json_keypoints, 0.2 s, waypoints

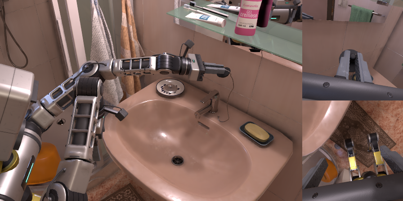R 338 45 980, 0 0 -100, 0 -100 0, 110. L 760 322 1063, 99 2 -12, 2 -100 0, 13. Camera 493 -571 1653, 1 77 -64, 100 -1 0
{"right": {"points": [338.0, 45.3, 1100.2, 338.0, 110.3, 980.2, 338.0, -19.7, 980.1]}, "left": {"points": [640.6, 319.8, 1078.2, 760.0, 305.8, 1063.3, 759.3, 338.5, 1063.4]}}

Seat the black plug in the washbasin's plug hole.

{"right": {"points": [337.9, 45.3, 1099.4, 337.8, 110.4, 979.4, 337.8, -19.6, 979.3]}, "left": {"points": [641.0, 319.0, 1078.8, 760.3, 312.8, 1063.9, 759.7, 332.8, 1063.9]}}
